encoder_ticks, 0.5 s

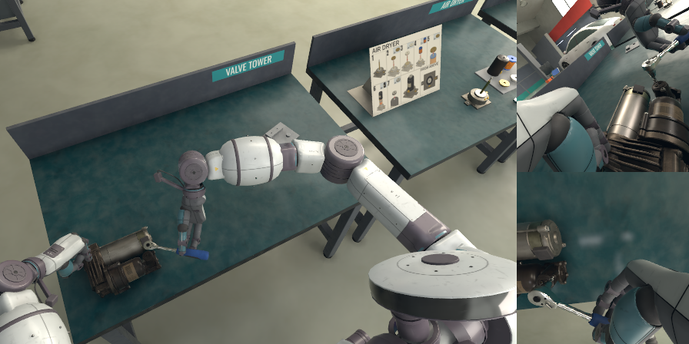R joints 125 5 -86 72 -59 87 -65, 659 286 128, -69 64 -33, 13 -34 -93, 13, tips 21 41 153, 34 71 154, 9 76 154. L joints 111 68 -70 69 125 -68 -64, 812 538 97, 12 -16 -98, -55 81 -20, 0, tips 30 -55 100, 25 -62 154, 8 -54 93. Torso joints 275. Base. Camera 209 401 1134, 45 -37 -81, -58 -81 5
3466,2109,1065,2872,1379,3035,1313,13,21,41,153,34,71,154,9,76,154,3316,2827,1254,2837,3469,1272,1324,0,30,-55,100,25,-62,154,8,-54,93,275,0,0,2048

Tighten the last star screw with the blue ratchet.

3532,2153,980,3138,1217,2662,1941,0,36,87,128,31,57,149,7,47,137,3305,2819,1246,2827,3461,1277,1316,0,30,-54,100,24,-69,155,8,-54,93,275,0,0,2048
